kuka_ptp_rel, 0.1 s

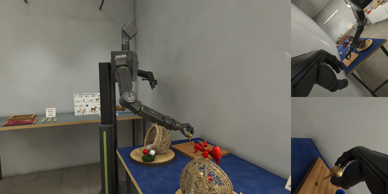R joints 7 34 -31 68 -18 12 34, 531 -264 75, 57 4 -82, 67 55 50, 23, tips 13 21 104, 20 57 105, 5 56 105, -8 35 47, -18 35 43. L joints 94 125 -114 126 -39 62 87, 242 332 365, 14 -40 -91, -31 85 -42, 22, tips 12 -22 104, 20 -56 106, 5 -57 105, -8 -34 56, -18 -33 50. Torso joints 912. Base. Camera 372 -1632 473, -10 99 -10, 99 10 -2

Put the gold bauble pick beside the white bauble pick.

R: PTP_REL {A1 -0.73, A2 0.88, A3 0.46, A4 1.38, A5 0.33, A6 -0.68, A7 0.33}
R: GRIP(8.1)
L: GRIP(22.2)
